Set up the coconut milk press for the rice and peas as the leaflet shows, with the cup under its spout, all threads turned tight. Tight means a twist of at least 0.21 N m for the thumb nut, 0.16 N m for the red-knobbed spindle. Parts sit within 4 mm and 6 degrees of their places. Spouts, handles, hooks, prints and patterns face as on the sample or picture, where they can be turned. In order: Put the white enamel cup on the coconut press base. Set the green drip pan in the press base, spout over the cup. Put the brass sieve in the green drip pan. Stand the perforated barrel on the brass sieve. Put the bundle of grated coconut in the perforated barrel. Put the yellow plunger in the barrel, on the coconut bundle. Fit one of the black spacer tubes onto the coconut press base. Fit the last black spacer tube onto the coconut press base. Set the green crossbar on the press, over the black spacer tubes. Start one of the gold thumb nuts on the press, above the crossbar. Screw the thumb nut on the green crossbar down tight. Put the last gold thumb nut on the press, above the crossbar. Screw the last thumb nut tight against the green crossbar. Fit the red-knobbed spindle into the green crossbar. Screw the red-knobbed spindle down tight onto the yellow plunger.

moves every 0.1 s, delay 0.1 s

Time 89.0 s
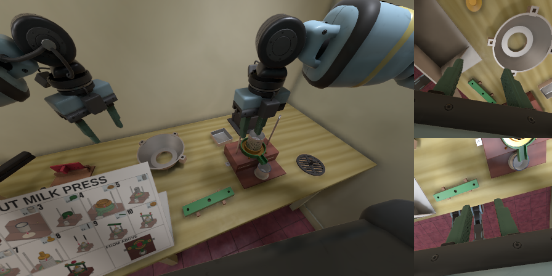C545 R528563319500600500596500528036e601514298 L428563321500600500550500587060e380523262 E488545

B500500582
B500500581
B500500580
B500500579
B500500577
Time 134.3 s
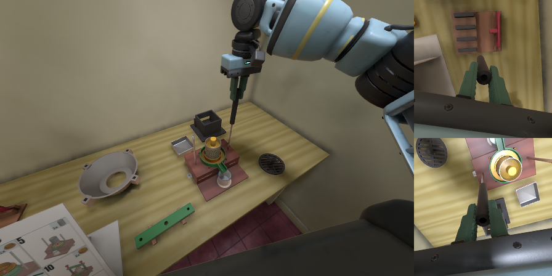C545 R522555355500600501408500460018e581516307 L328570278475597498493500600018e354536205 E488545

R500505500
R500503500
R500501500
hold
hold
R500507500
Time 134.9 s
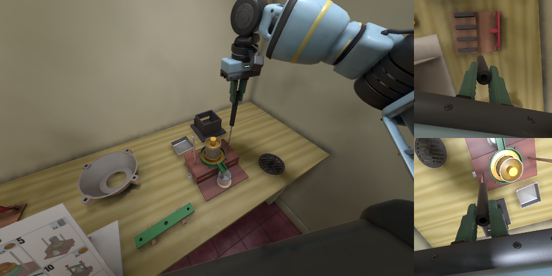C545 R522557355500600501408500460018e581517307 L328570278475597498493500600018e354536205 E488545

R500516500
R500526500
R500532501e504511502
R501536500
R501537500
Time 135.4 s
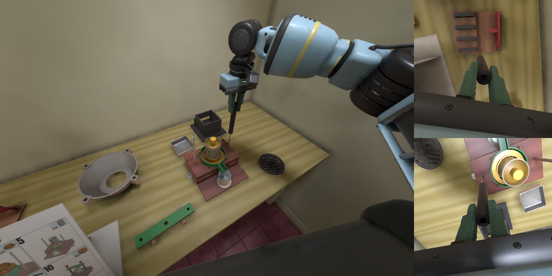C545 R522569355500600501408500460018e583521308 L328570278475597498493500600018e354535205 E488545

R500538500
R500538500
R500534500
R500529500500501500500
R500521500e499507501
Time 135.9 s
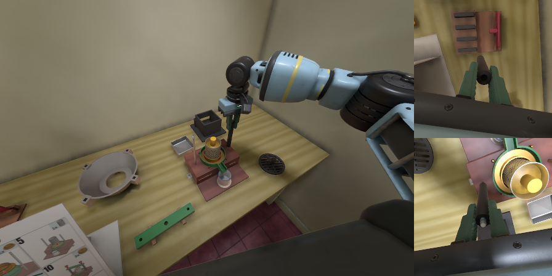C545 R522589355500600501408500460018e585531309 L328570278475597498493500600018e354535205 E488545

R500514500
R500506500
hold
hold
R500500500500500500512
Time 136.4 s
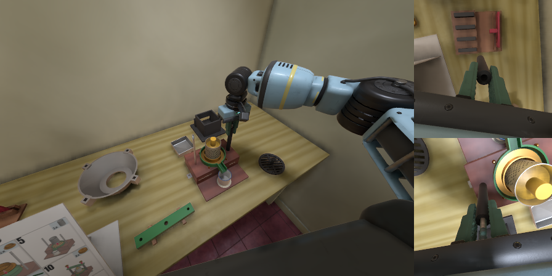C545 R522595355500600501408500461018e585534309 L328570278475597498493500600018e354536205 E488545

hold
hold
hold
hold
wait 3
R500487500 L509492503500501500500
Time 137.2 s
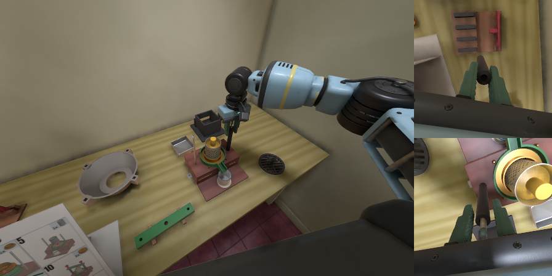C545 R522595355500600501408500461030e585534309 L328570278475597498493500600018e354536205 E488545

R500471500 L520485507500503500500
R501456500 L533482511500505500500
R505448497e502474496 L545483515500507500500
R521452486 L553485519500508500500
R538466474 L557488520500508499500
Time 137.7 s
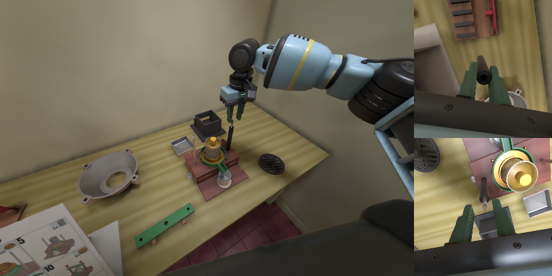C545 R524574353500600501408500461030e585526308 L345562284475597501502500600018e355534209 E488545

R549489468 L560489520499509499500
R553508465 L560489520500509500500e505490530
R554520464e531506483 L559490521500509500500e509484532
R552523465e551515462 L558490521500509499500e513476532
R549526467e548520460 L558491521500509499500e516468531
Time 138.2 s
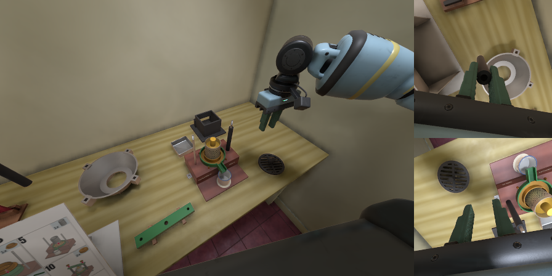C545 R551574336501600501408501461030e611526295 L378557295475597505519500598018e357529225 E488545

R543526470499500501500e538518462 L559489520500508500500e520466532
R531522479 L558488520500508500500e523469533
R519519487 L558490520500509499500e526476535
R508511494 L557490521500509499500e529482537
L558490521500509500500e533483537
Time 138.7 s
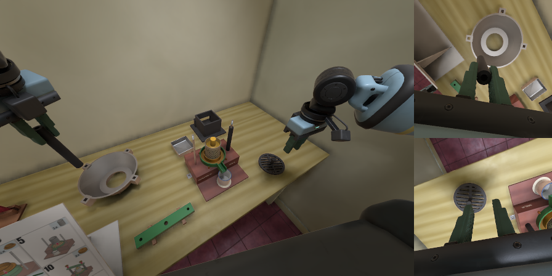C545 R568585323499600500408499461030e630533277 L410551306477597508535501594018e369512243 E488545

L559489520500509500500
L559489520501509500500
L558490520501509500500
R500500500 L558490520500509499500
L558490520500509499500
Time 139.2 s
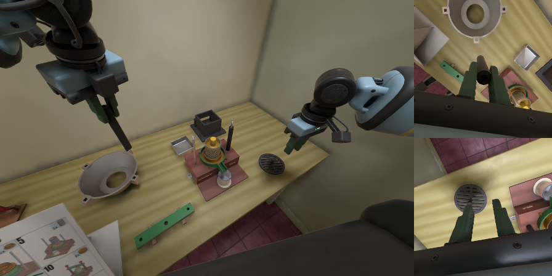C545 R569585323499600500408500461030e630534276 L443545317478597512550501586018e391504263 E488545

L559490520500509500500
L559491520501509500500
L558494520501509500500
L552505518501508500500
L544515516500506499500
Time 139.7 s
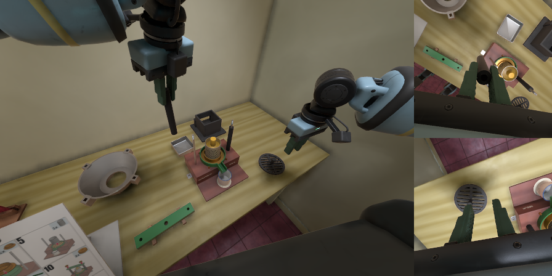C545 R569586323499600500408500461030e630534276 L476541327481597515564501577018e420501276 E488545

L531518512500504499500
L519516507501503500500
L509510503
hold
hold
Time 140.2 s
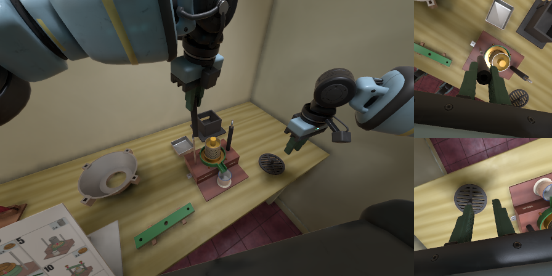C545 R569586323499600500408500461030e630534276 L488548332482597517569500573018e434506280 E488545

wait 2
L499500501
L497500503
L496501504
L496502504
L496502503
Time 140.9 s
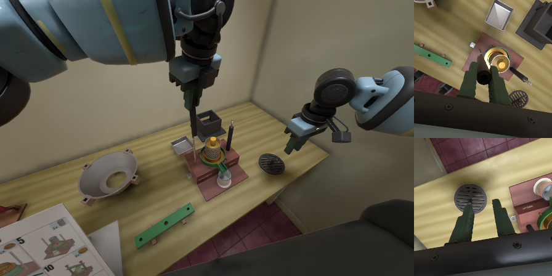C545 R569586323499600500408500461030e630534276 L487549333482597517569500573018e434506280 E488545

L496503503
L496503503
L498504503
L499505501
L500505500
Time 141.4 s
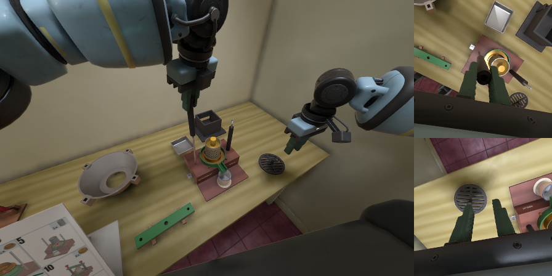C545 R569585323499600500408500461030e630534276 L485551335482597517569500573018e433507281 E488545

L500505500
L500506500
L500506500
L500505500
L500505500e501498500
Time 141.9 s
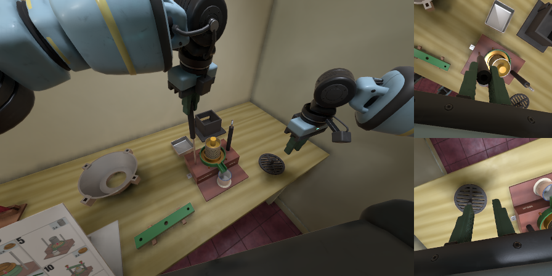C545 R569586323499600500408500461030e630534276 L485554335482597517569500573018e432509281 E488545

L500506500
L500505500
L500504500
L500500500
hold
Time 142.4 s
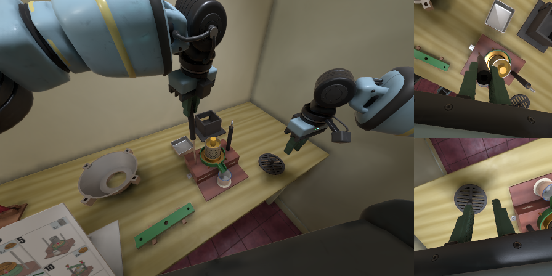C545 R569586323499600500408500461030e630534276 L485555335482597517569500573018e432508281 E488545

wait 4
L500501500
hold
L501501499
L501501498
L501501499
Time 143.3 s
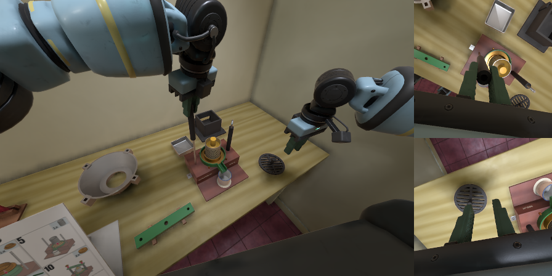C545 R569586323499600500408500461030e630534276 L485555334482597517569500573018e432508281 E488545

L500500501499500500500
hold
hold
hold
L500501500
L500502500500499500500
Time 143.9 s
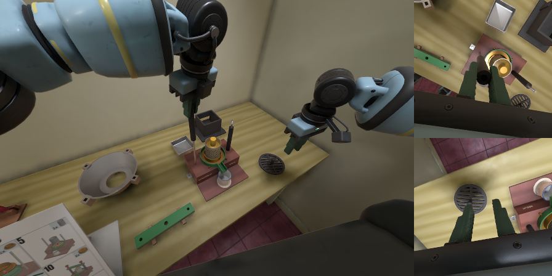C545 R569586323499600500408500461030e630534276 L486556334482597516569501573018e432509281 E488545

L500503500
hold
hold
hold
L500510500
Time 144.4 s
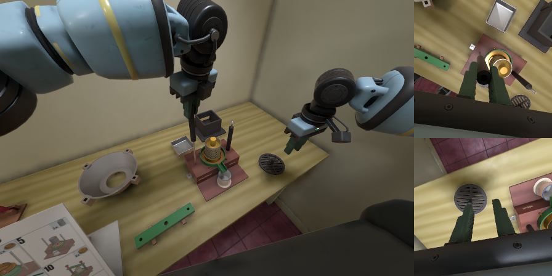C545 R569586323499600500408500461030e630534276 L486557334482597516568501573018e432509282 E488545

L500521500
L499533501
L499540501
L500545500
L500545500
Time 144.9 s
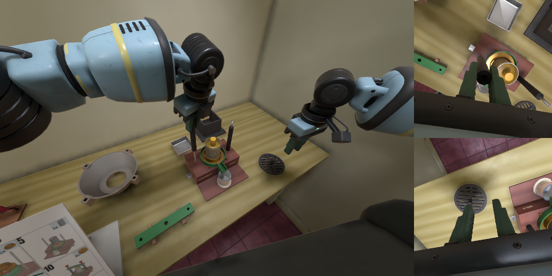C545 R569586323499600500408500461030e630534276 L486573335482597516568501573018e431515284 E488545

L500543500
L500539500
L500529500
L500519501
L500509500
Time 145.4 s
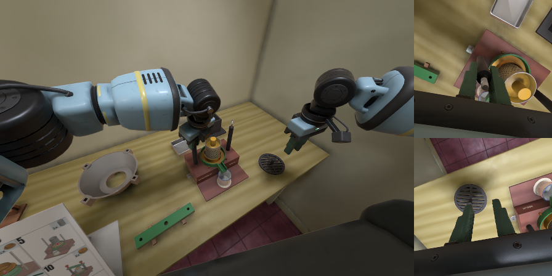C545 R569586323499600500408500461030e630534276 L486593334482597516568501573018e430527286 E488545

hold
hold
L500500500500500500512
hold
hold
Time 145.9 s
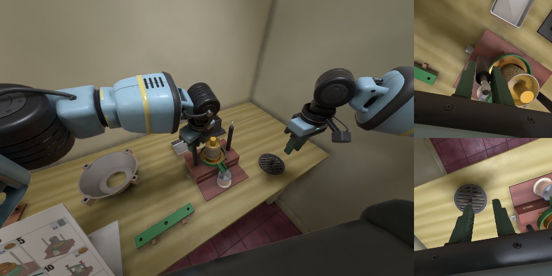C545 R569586323499600500408500461030e630534276 L486594334482597516568501573030e430528286 E488545

hold
hold
hold
hold
hold
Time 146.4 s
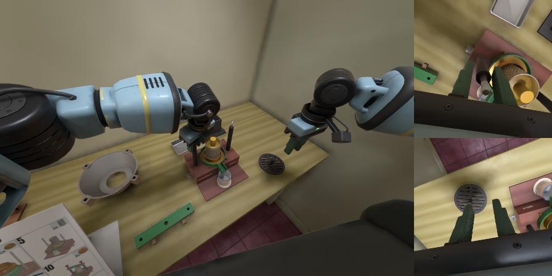C545 R569586323499600500408500461030e630534276 L486594334482597516568501573030e430528286 E488545

hold
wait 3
R490496496500495500500 L500487500
R479492491500490500500 L500472500
R466496486500484500500 L499457500
R456504483500479500500 L494449497
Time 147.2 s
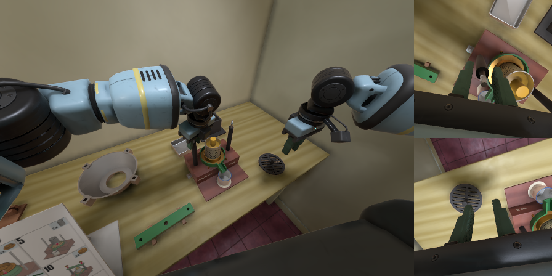C545 R564584321499600500411499454030e628533278 L486588334482597516568501573030e430525286 E488545

R449510480500477500500e472494530 L478451489499500499500
R447513479500476500500 L461461480498500498500
R446514479500475500500 L449476473497500498500
R447514479500475500531 L444488470497500498500e441491476
R447514479500475500500 L443494469497500498500e440496471
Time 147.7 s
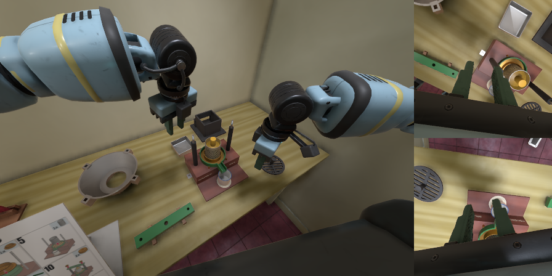C545 R537589311500600500439500421030e612532295 L471566327484598514568500573030e413513279 E488545

R448514479500475500500 L443496469497500497500e442501467
R447514478500475500500 L442498469497500497500e446505464
R447514479500476500500 L441497469497500498500e449506459
R447514479500476501500 L442496468497500498500
R448514478500475501500 L442497469497499497500
